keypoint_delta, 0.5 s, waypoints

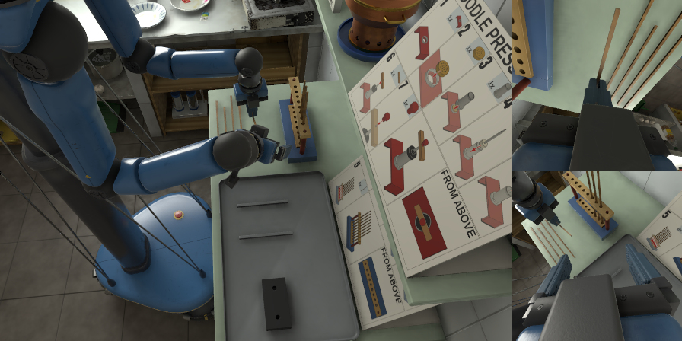R 16 741 580, 32 70 63, 89 -1 -45, 94. L -30 903 836, 1 99 12, -98 3 -21, 4. Base. Camera 978, -2 83 56, 100 2 0

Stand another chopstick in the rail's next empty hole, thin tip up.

R500500500 L509432542551483386539483393 B500500500
